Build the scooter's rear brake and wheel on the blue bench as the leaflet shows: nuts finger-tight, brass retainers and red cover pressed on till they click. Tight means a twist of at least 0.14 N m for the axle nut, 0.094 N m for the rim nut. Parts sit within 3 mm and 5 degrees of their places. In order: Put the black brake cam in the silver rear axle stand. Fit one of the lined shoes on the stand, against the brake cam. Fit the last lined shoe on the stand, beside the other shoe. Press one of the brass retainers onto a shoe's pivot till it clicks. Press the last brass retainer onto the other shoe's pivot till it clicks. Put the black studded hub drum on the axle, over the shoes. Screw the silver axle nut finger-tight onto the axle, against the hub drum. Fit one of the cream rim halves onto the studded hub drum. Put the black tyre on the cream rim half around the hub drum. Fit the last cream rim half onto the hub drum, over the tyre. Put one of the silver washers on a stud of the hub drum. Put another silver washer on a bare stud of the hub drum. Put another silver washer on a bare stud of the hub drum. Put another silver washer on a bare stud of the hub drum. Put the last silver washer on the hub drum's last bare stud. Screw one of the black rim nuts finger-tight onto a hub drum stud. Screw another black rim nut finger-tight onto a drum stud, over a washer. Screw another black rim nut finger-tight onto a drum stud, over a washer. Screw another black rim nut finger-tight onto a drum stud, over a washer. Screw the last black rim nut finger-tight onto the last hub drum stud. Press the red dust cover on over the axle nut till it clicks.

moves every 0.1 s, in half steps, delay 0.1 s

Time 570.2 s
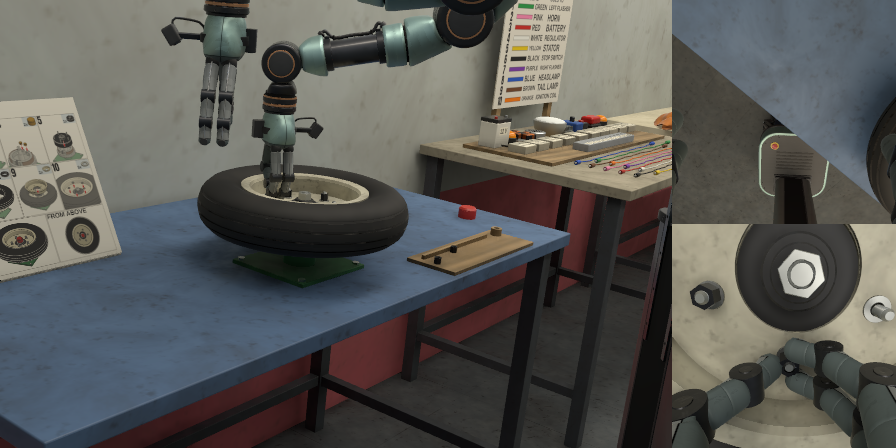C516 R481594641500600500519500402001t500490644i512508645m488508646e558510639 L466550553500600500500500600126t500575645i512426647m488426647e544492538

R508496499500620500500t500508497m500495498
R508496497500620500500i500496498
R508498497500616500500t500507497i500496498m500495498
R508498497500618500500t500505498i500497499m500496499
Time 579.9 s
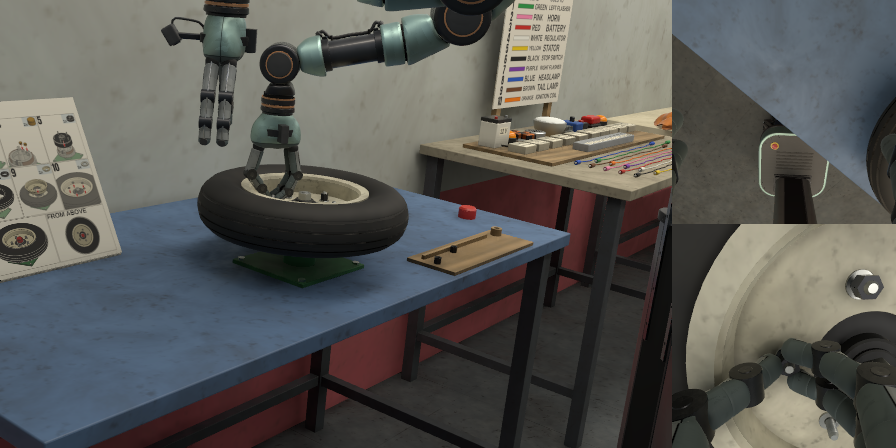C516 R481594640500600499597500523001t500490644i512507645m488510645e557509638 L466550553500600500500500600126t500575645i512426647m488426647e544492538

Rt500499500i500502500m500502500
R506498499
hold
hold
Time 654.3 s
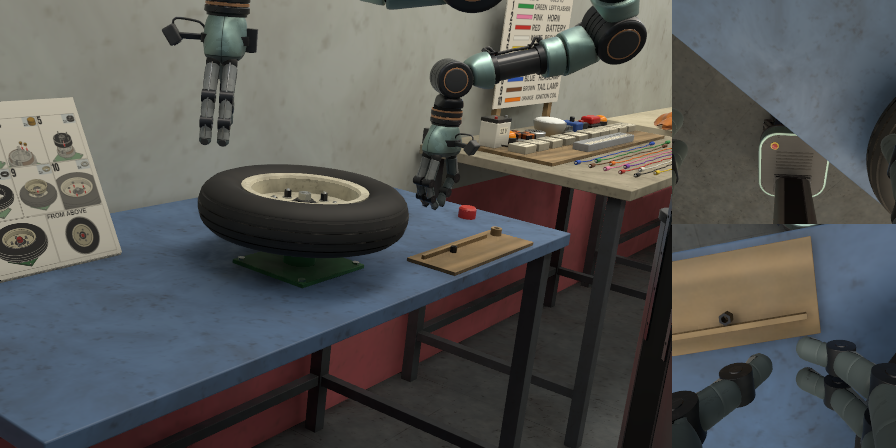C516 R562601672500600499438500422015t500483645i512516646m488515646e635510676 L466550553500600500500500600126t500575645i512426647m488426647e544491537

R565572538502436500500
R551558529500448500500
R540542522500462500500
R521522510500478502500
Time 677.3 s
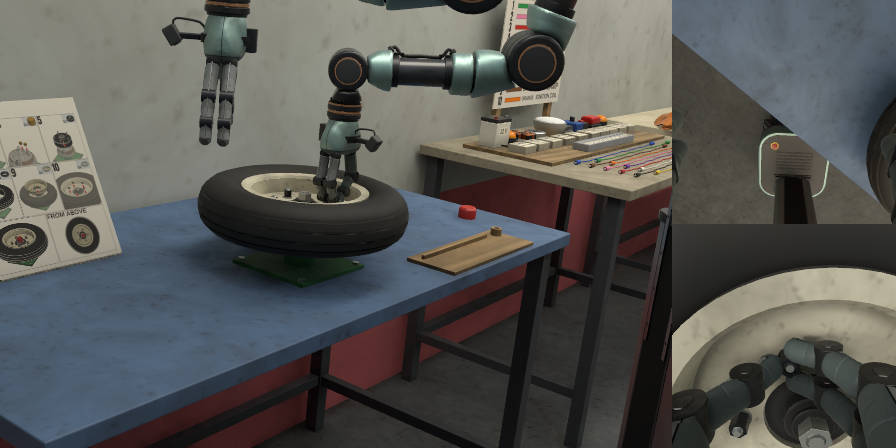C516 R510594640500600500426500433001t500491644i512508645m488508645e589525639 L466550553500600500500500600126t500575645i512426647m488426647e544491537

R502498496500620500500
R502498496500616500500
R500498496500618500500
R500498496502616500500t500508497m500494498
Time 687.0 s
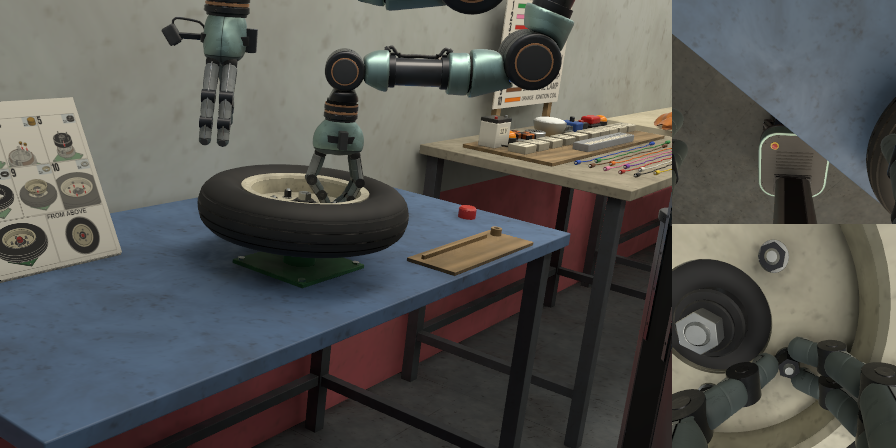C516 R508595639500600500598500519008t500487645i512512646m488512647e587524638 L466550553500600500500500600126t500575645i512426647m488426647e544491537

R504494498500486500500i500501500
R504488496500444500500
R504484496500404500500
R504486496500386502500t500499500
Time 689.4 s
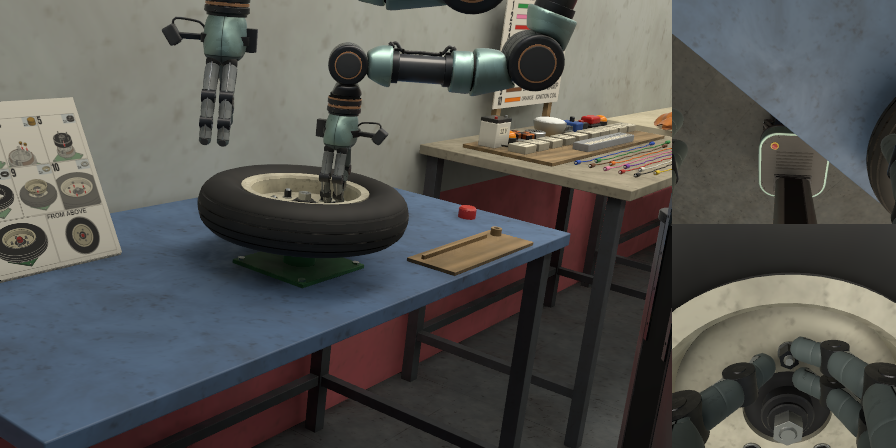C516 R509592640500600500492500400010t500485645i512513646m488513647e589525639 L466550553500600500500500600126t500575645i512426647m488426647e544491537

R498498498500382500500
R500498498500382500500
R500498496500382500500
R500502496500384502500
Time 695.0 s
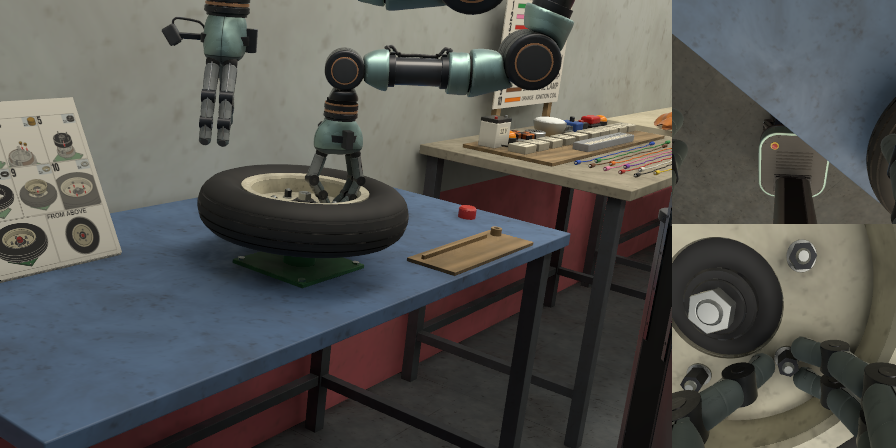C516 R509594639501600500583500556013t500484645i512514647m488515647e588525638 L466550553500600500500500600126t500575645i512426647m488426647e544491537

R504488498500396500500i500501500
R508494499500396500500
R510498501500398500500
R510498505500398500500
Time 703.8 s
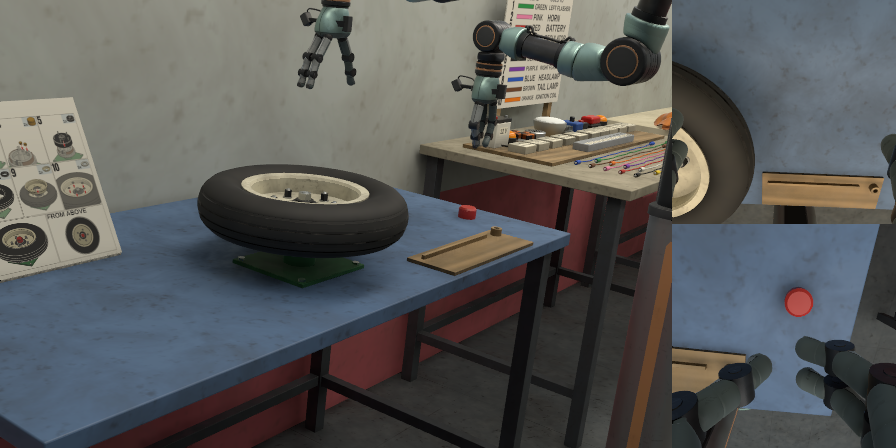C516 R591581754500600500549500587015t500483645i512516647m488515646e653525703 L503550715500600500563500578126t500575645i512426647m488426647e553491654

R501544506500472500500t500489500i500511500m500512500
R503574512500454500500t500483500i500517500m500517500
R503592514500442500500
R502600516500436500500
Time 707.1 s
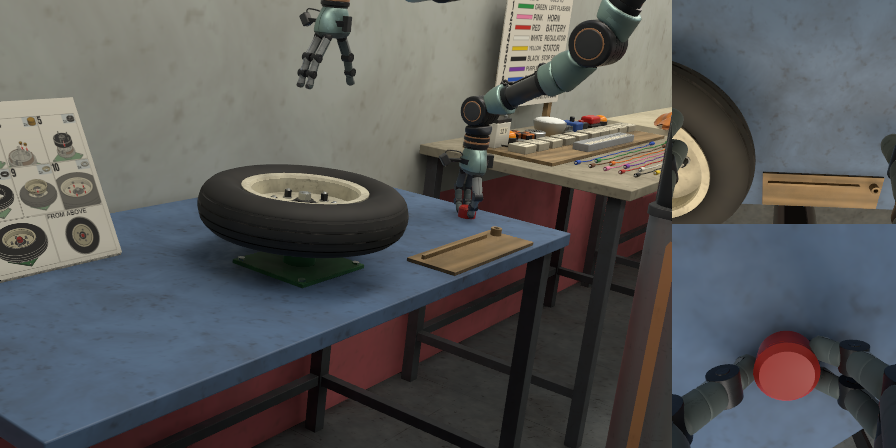C516 R591623760500600500481500598032t500475645i512524646m488525646e640519716 L502550715500600500563500578126t500575645i512426647m488426647e553491654

R502468498
R502454496
R502432496
R500410498
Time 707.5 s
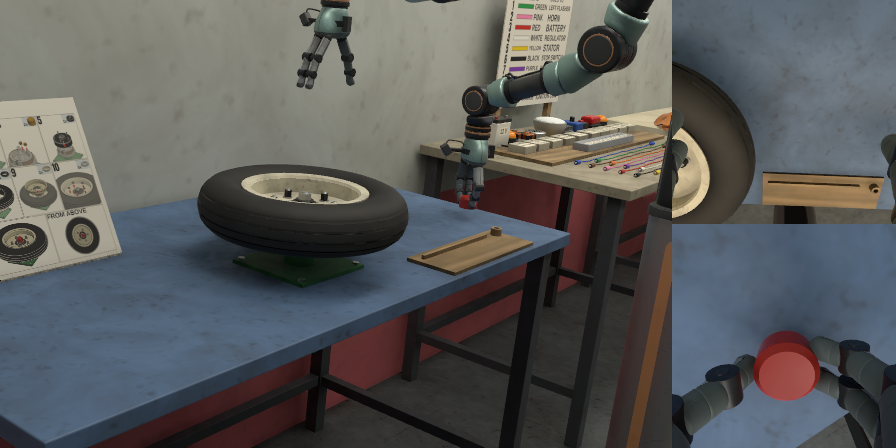C516 R591614760500600500481500598032t500475645i512524646m488525646e646522711 L502550715500600500563500578126t500575645i512426647m488426647e553491654

R500396498
R500394498500500500500
R502394498
R502400498
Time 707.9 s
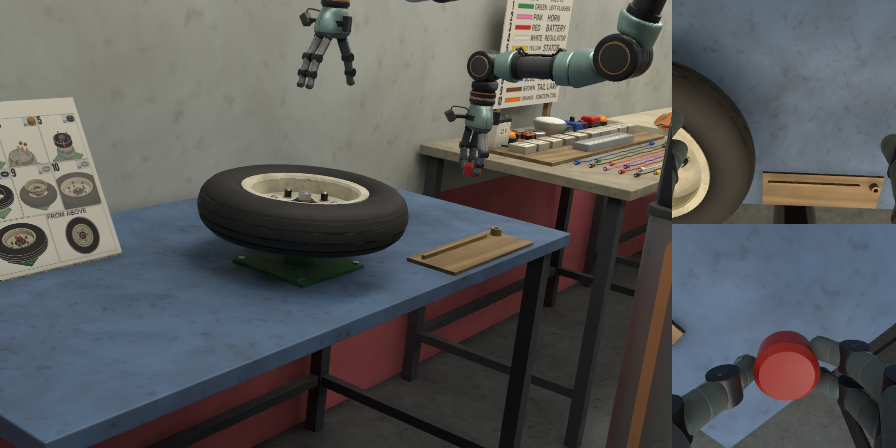C516 R591592759500600500481500598032t500475645i512524646m488525646e652524708 L502550715500600500563500578126t500575645i512426647m488426647e553491654

R502418500
R502440498
R500466498
hold
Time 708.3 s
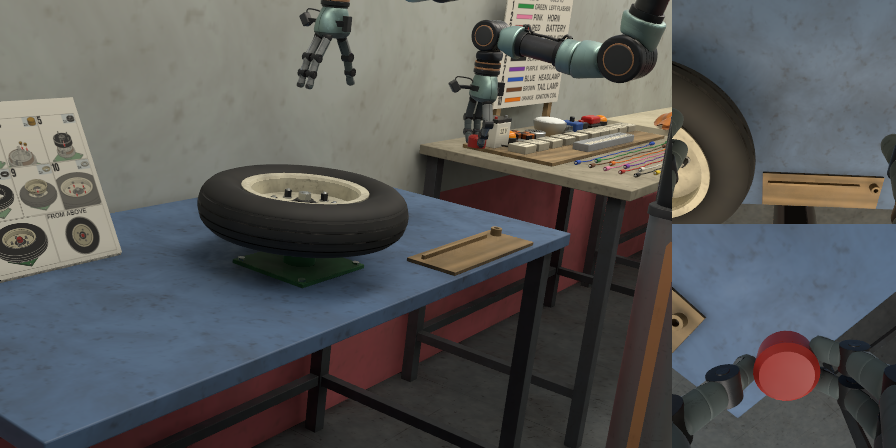C516 R591579760500600500481500598032t500475645i512524646m488525646e653524708 L502550715500600500563500578126t500575645i512426647m488426647e553491654

R500496498
hold
hold
B500504506
B501511517
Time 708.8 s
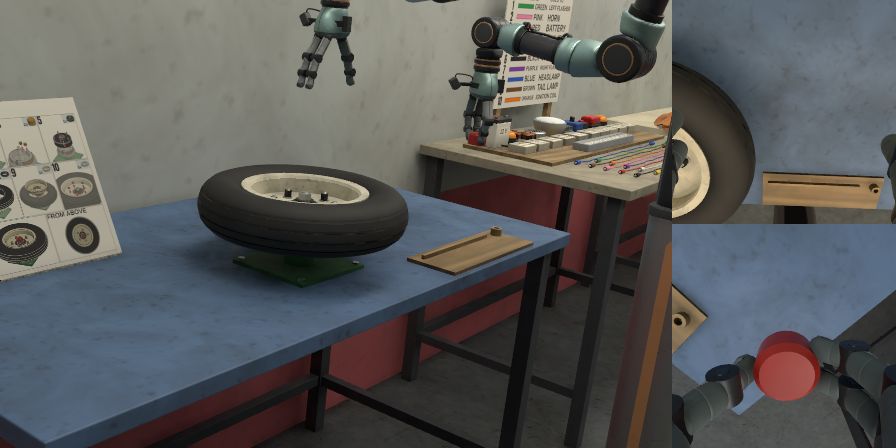C516 R591579760500600500481500598032t500475645i512524646m488525646e652524708 L502550715500600500563500578126t500575645i512426647m488426647e553491653

B502520531
B502527543
B502534554
B502541564
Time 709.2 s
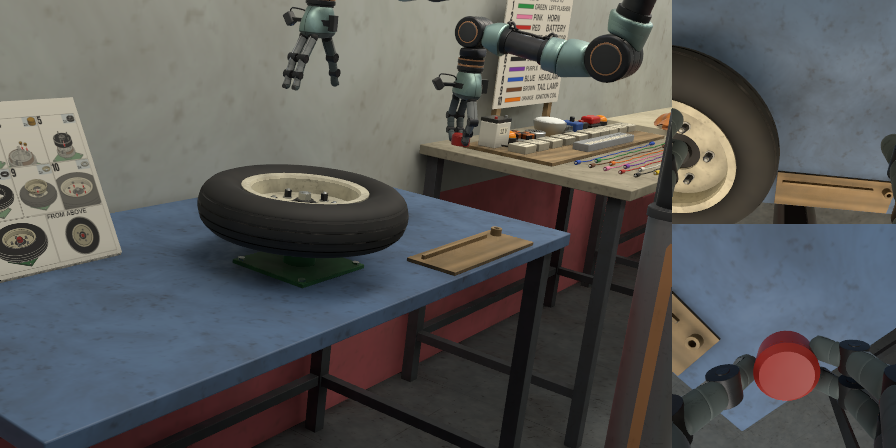C516 R573580748500600499471500596032t500475645i512524646m488525646e636524701 L489550696500600499555501584126t500575645i512426647m488426647e544491635

B502545571
B502548576
B502550579
B502551581
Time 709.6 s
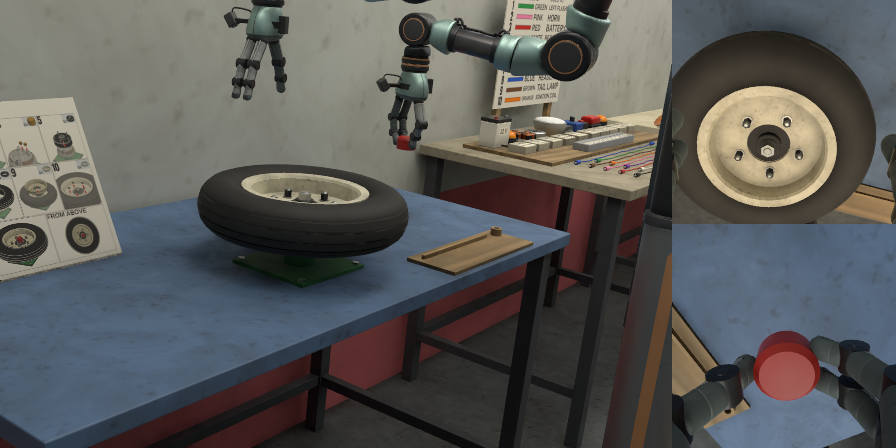C516 R539579717500600500452500588032t500475645i512524646m488525646e610524684 L467550648500600500536500593126t500575645i512426647m488426647e534492600

B501551581
B501548577
B502544571
B502538562
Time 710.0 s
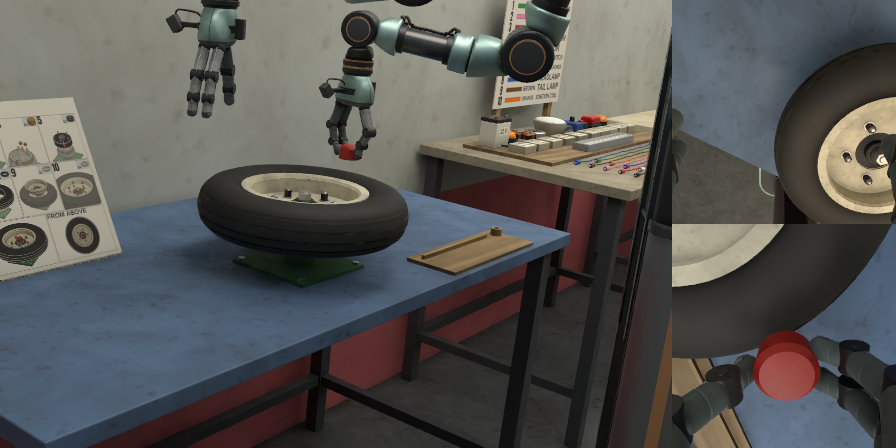C516 R510579676500600500434500575032t500475645i512524646m488525646e587524660 L456550592500600500515500599126t500575645i512426647m488426647e532492561

B502533553
B502526541
B502518528
B501510517
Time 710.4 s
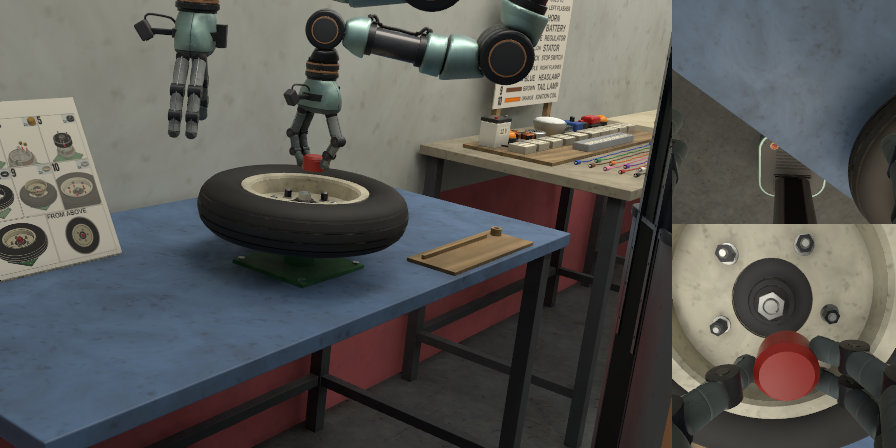C516 R497579647500600500424500565032t500475645i512524646m488525646e576524645 L455550557500600501500499600126t500575645i512426647m488426647e534492540

hold
hold
hold
hold
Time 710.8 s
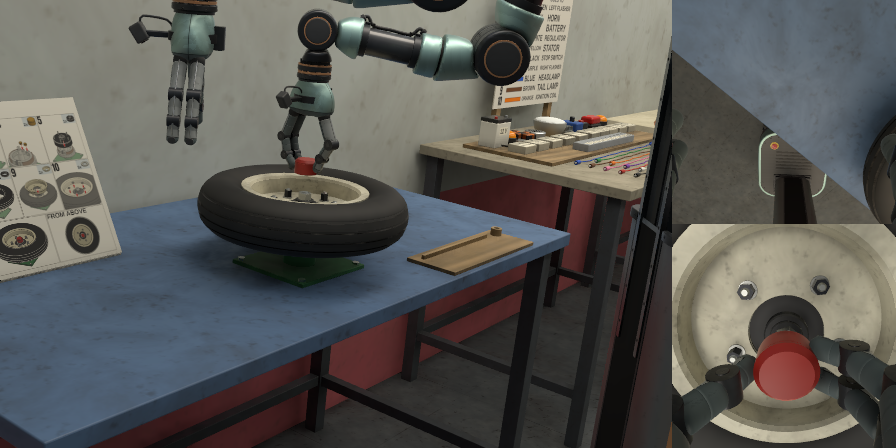C516 R496579644500600500423500563032t500475645i512524646m488525646e575524644 L455550553500600500499500600126t500575645i512426647m488426647e534492538

hold
hold
hold
hold
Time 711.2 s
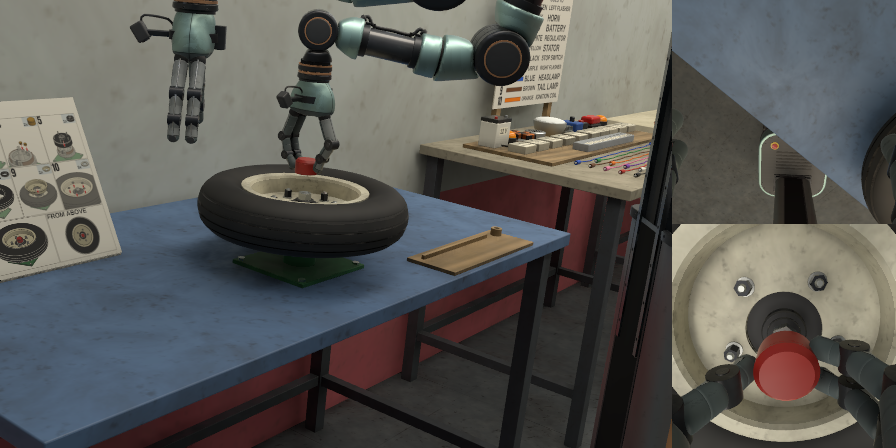C516 R495579644500600500423500563032t500475645i512524646m488525646e575524644 L455550553500600500499500600126t500575645i512426647m488426647e534491538

hold
R504506502
R504514504
R505518507
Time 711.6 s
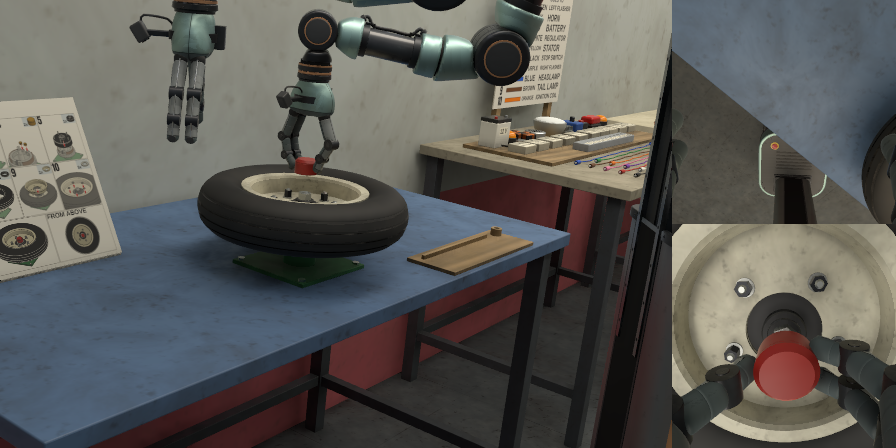C516 R496580644500600500423500563032t500475645i512524646m488525646e576524644 L455550553500600500499500600126t500575645i512426647m488426647e534491538

R505516507
hold
R502502500
hold
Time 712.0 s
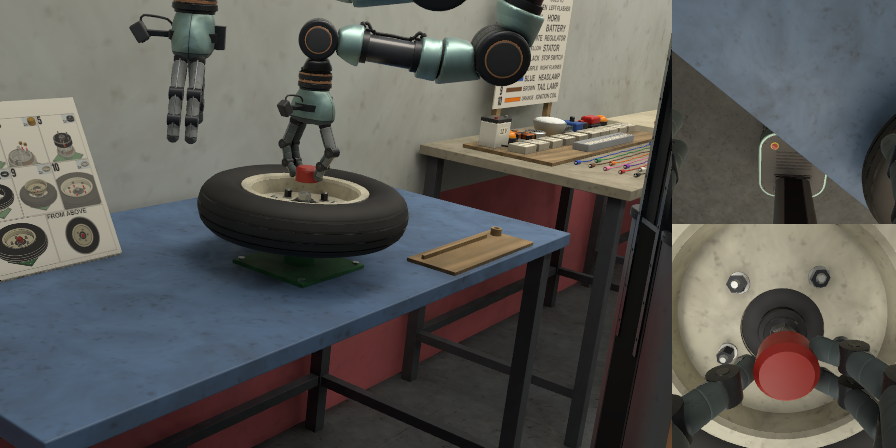C516 R496583645500600500423500563032t500475645i512524646m488525646e576524645 L455550553500600500499500600126t500575645i512426647m488426647e534491538

hold
hold
R502502496
R503506494
R503508492502500500500
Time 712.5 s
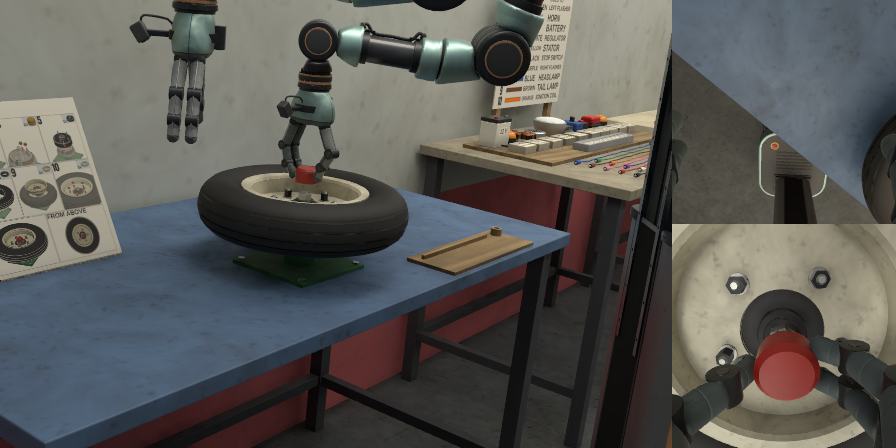C516 R496584645500600500423500563032t500475645i512524646m488525646e576524644 L455550553500600500499500600126t500575645i512426647m488426647e534491538

R501508492
R501508494
R500506498
R502508500
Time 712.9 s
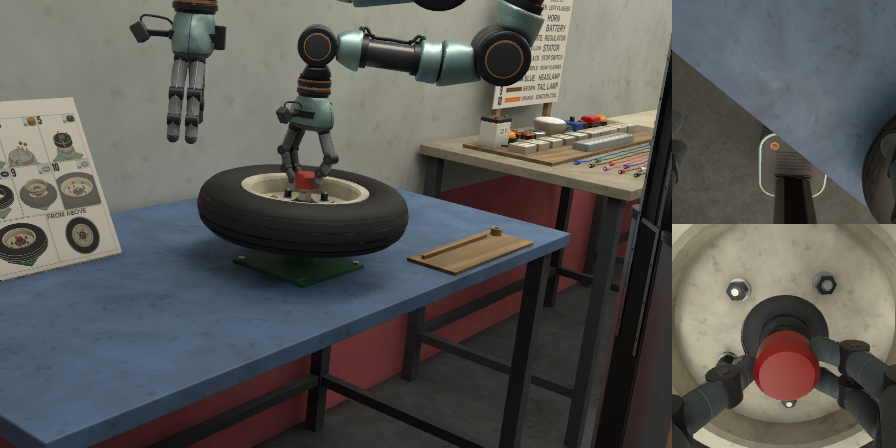C516 R496586644500600501423500563032t500475645i512524646m488525646e576524643 L455550553500600500499500600126t500575645i512426647m488426647e534491538

R504508500
R504508500
R502508498
R502508498
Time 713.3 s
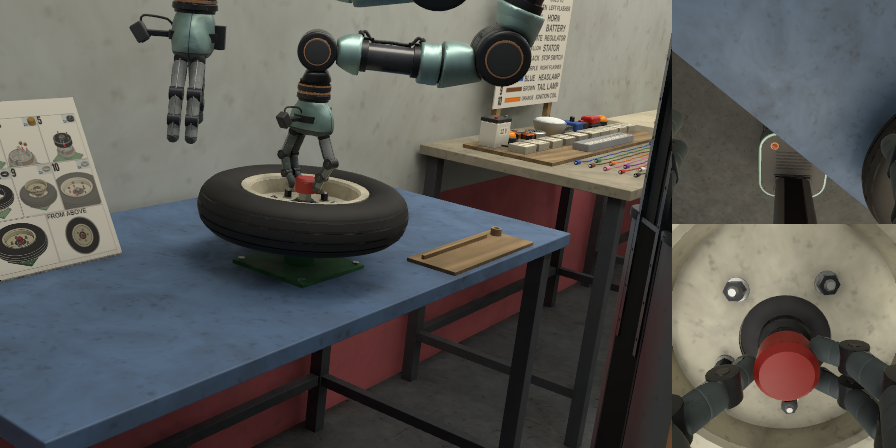C516 R496588644500600501423500563032t500475645i512524646m488525646e576524643 L455550553500600500499500600126t500575645i512426647m488426647e534491538

R502508498
R502508500
R502508500
R502508500
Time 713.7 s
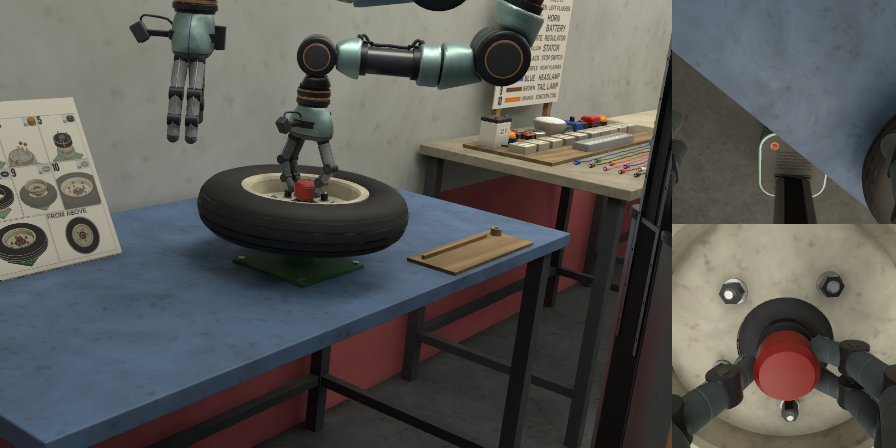C516 R496591644500600501423500563032t500475645i512524646m488525646e576524643 L455550553500600500499500600126t500575645i512426647m488426647e534491538

R502508498
R502508498
R502508500
R502510500
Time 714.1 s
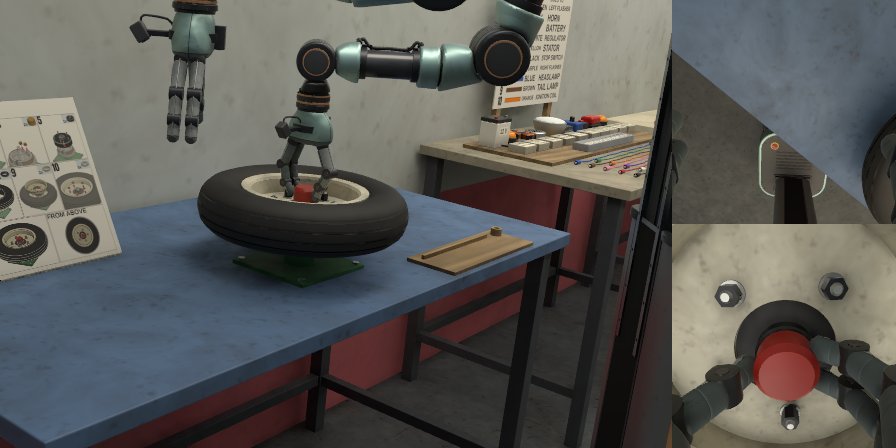C516 R496592644500600501423500563032t500475645i512524646m488525646e575524643 L455550553500600500499500600126t500575645i512426647m488426647e534491538

R502512500
hold
hold
R502506500t500513496i500489497m500489497
R502502500t500503499i500497499m500497499
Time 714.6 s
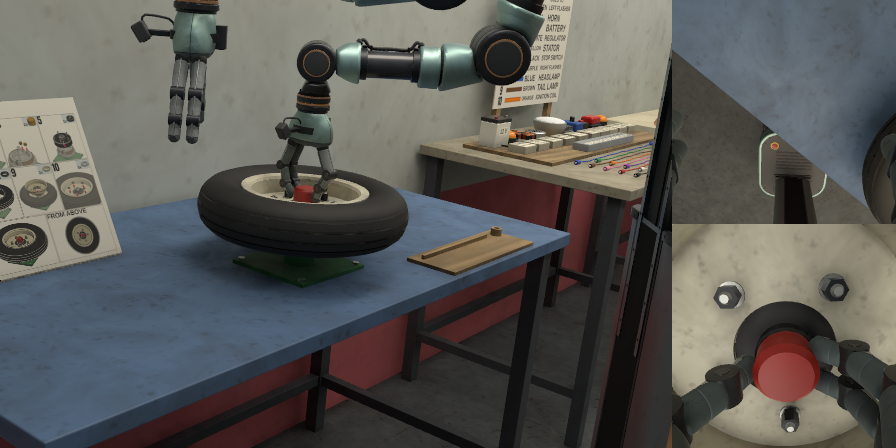C516 R496593644500600501423499563032t500475645i512524646m488524646e575524642 L456550553500600500499500600126t500575645i512426647m488426647e534491538

Rt500499500i500501500m500501500
Rt500498500i500503500m500503500
Rt500497500i500504500m500504500
R504496498t500496500i500506500m500506500
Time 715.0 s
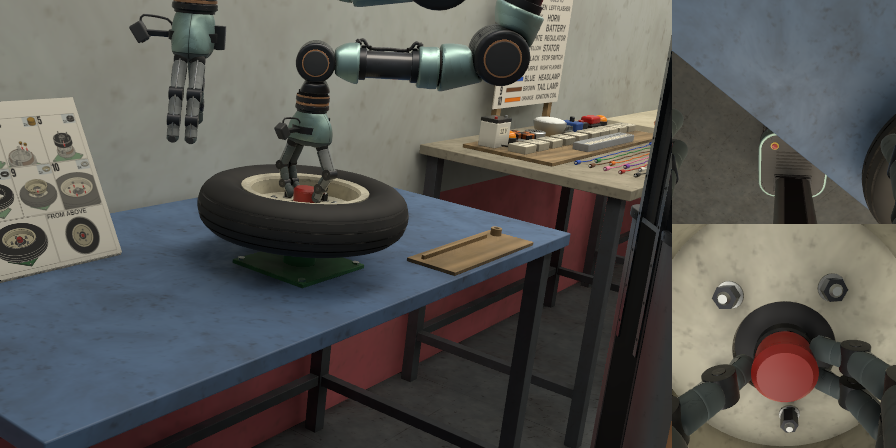C516 R496593644500600501423500563037t500472645i512526646m488526646e575524642 L455550553500600500499500600126t500575645i512426647m488426647e534491538

R504474498t500492500i500508500m500507500
R502450500t500494500i500506500
R502422500
R502400498
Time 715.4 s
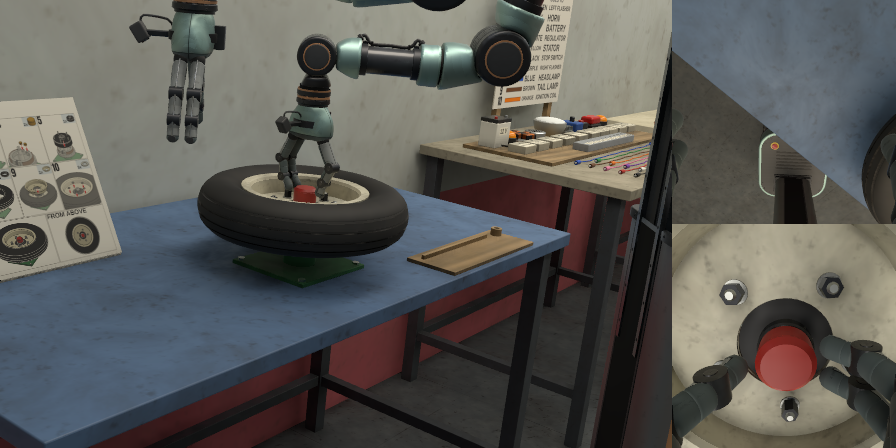C516 R496587644500600501423499563050t500465645i512533646m488533646e576524643 L455550553500600500499500600126t500575645i512426647m488426647e534491538

R502388498
R500390498
R502410498
R500432498
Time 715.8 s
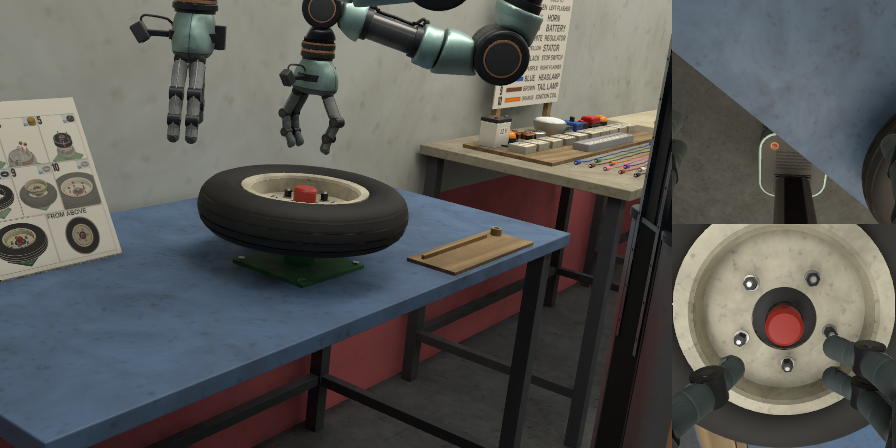C516 R496565644499600501423499563052t500465645i512534646m488534646e574523644 L455550553500600500499500600126t500575645i512426647m488426647e534491538

R502464500
hold
hold
hold
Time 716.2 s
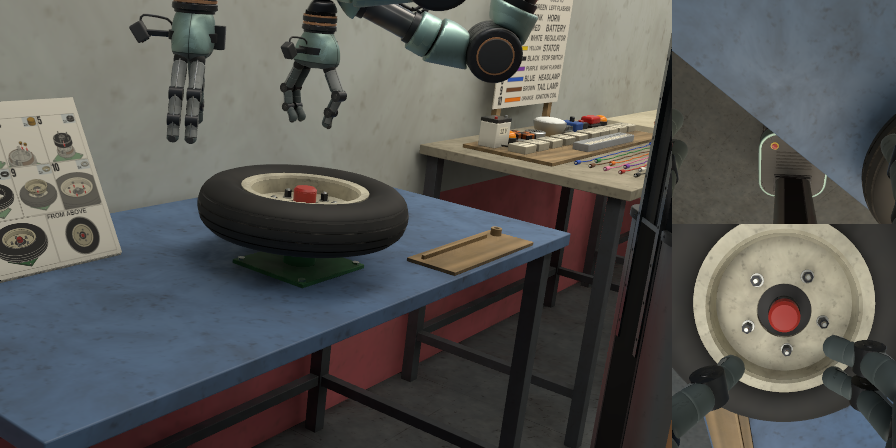C516 R496558644500600501423500563052t500465645i512534646m488534646e572523645 L455550553500600500499500600126t500575645i512426647m488426647e534491538

R502498498
hold
hold
hold
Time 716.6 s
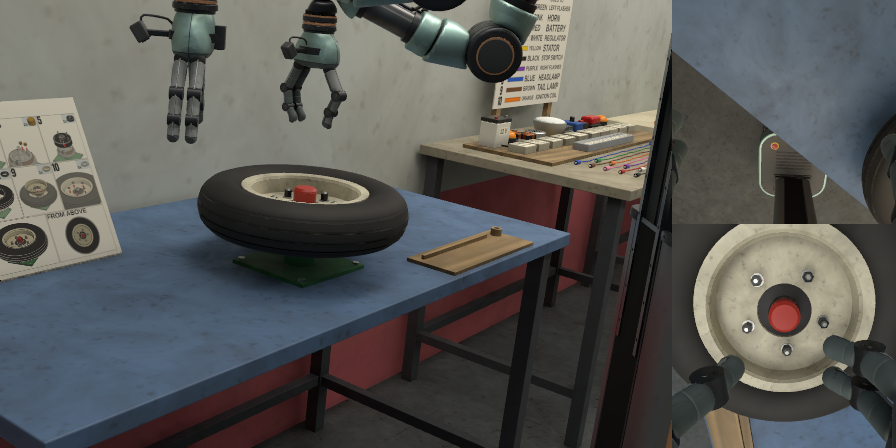C516 R496558644500600501423500563052t500465645i512534646m488534646e572523645 L455550553500600500499500600126t500575645i512426647m488426647e534491538

hold
hold
hold
hold
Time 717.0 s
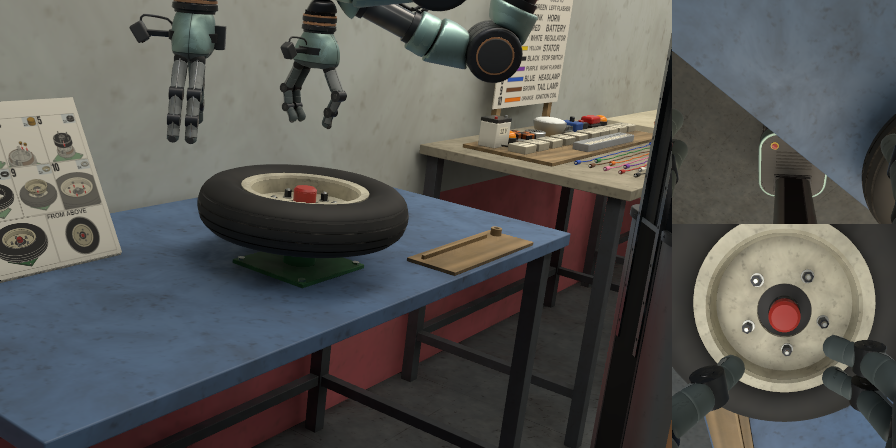C516 R496558644500600501423500563052t500465645i512534646m488534646e572523645 L455550553500600500499500600126t500575645i512426647m488426647e534491538

done
